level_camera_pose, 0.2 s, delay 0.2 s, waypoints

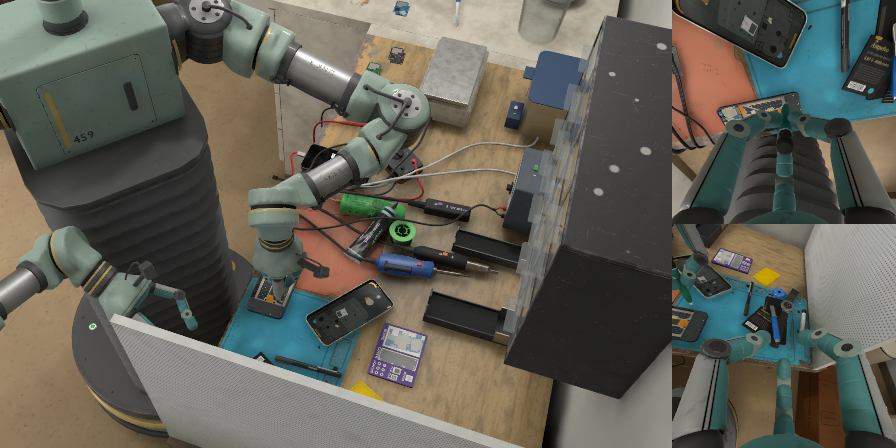R -250 1118 552, 78 50 -38, -51 15 -85, 36, tips 0 -26 146, 23 13 147, -22 12 146. L -86 1162 683, 0 100 0, 0 0 -100, 6, tips 0 14 146, 10 -5 147, -8 -3 146. Base. Camera 1259, 1 82 58, 100 -1 0
R438779388578550462449515415036t500500500i500500500m500500500 L479791421500600500500500400006t500500500i500500500m500500500 B500500500

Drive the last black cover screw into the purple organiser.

Rt500501500i499500499m501500500 L479791420500600500408500462034t500467477i469523470m529523471 B499500500
